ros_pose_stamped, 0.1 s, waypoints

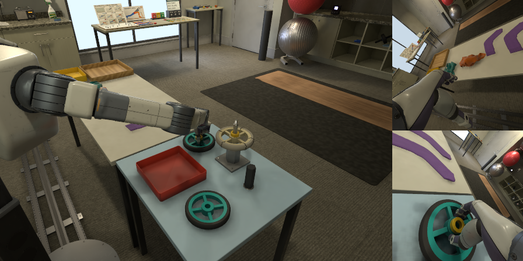R 662 -373 33, 0 0 -100, 96 28 0, 41, tips 15 19 124, 24 75 125, 6 74 125, -10 43 56, -22 42 51. L 404 477 397, 0 0 -100, -100 0 0, 96, tips 15 12 123, 21 -106 124, 4 -106 125, -13 -107 122, -28 -104 102. Base. Camera -328 -791 765, 77 34 -54, 40 -92 0
right_pose: {position: {x: 0.6620, y: -0.3727, z: 0.0331}, orientation: {x: 0.598, y: 0.801, z: 0.001, w: 0.000}}
right_gripper: {position: 0.0406}
right_thumb: {thumb_x: 0.0147, thumb_y: 0.0192, thumb_z: 0.1244}
right_index: {index_x: 0.0240, index_y: 0.0751, index_z: 0.1255}
right_middle: {middle_x: 0.0059, middle_y: 0.0745, middle_z: 0.1253}
right_ring: {ring_x: -0.0105, ring_y: 0.0430, ring_z: 0.0559}
right_little: {little_x: -0.0218, little_y: 0.0418, little_z: 0.0510}
left_pose: {position: {x: 0.4045, y: 0.4768, z: 0.3969}, orientation: {x: -0.707, y: 0.707, z: 0.000, w: 0.000}}
left_gripper: {position: 0.0960}
left_thumb: {thumb_x: 0.0150, thumb_y: 0.0120, thumb_z: 0.1231}
left_index: {index_x: 0.0211, index_y: -0.1056, index_z: 0.1242}
left_middle: {middle_x: 0.0040, middle_y: -0.1062, middle_z: 0.1253}
left_ring: {ring_x: -0.0126, ring_y: -0.1069, ring_z: 0.1215}
left_little: {little_x: -0.0282, little_y: -0.1044, little_z: 0.1022}
base: {forward: 0.0000, left: 0.0000, turn_left: 0.000}

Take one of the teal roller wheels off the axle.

right_pose: {position: {x: 0.6620, y: -0.3724, z: 0.0302}, orientation: {x: 0.598, y: 0.802, z: -0.001, w: -0.001}}
right_gripper: {position: 0.0249}
right_thumb: {thumb_x: 0.0167, thumb_y: 0.0444, thumb_z: 0.1183}
right_index: {index_x: 0.0225, index_y: 0.0630, index_z: 0.1234}
right_middle: {middle_x: 0.0057, middle_y: 0.0621, middle_z: 0.1214}
right_ring: {ring_x: -0.0106, ring_y: 0.0427, ring_z: 0.0559}
right_little: {little_x: -0.0211, little_y: 0.0410, little_z: 0.0513}
left_pose: {position: {x: 0.4046, y: 0.4762, z: 0.3970}, orientation: {x: -0.707, y: 0.707, z: 0.000, w: 0.000}}
base: {forward: 0.0000, left: 0.0000, turn_left: -0.001}
